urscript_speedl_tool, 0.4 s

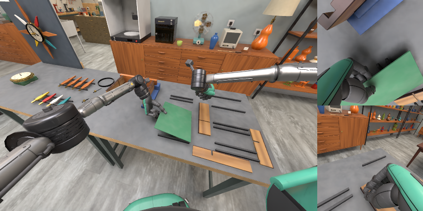R 228 376 481, -8 90 42, 94 -7 32, 0, tips 15 41 124, 21 51 126, 4 49 125, -12 51 122, -28 53 109. L 39 446 394, 90 30 -32, 34 -94 8, 0, tips 14 -43 123, 23 -56 125, 3 -56 124, -10 -43 56, -22 -42 51. Base. Head -10 40. Camera 506, 1 70 71, 100 -1 0

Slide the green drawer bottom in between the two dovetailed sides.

speedl(in_tool([0.001, 0.001, -0.001, 0.00, 0.00, 0.00]), a=5) # right
rq_move(254) # right
set_thumb([0.000, 0.000, 0.000]) # right
set_index([0.000, 0.000, 0.000]) # right
set_middle([0.000, 0.000, 0.000]) # right
set_ring([0.000, 0.000, 0.000]) # right
set_little([0.000, 0.000, 0.000]) # right
speedl(in_tool([-0.006, 0.036, -0.012, -0.56, 0.04, 0.20]), a=5) # left
rq_move(255) # left
set_thumb([-0.003, -0.002, -0.003]) # left
set_index([0.000, 0.000, 0.000]) # left
set_middle([0.002, -0.005, 0.003]) # left
set_ring([0.000, 0.000, 0.000]) # left
set_little([0.000, 0.000, 0.000]) # left
set_base([0.000, 0.000, 0.000])
set_head([0.00, 0.00])
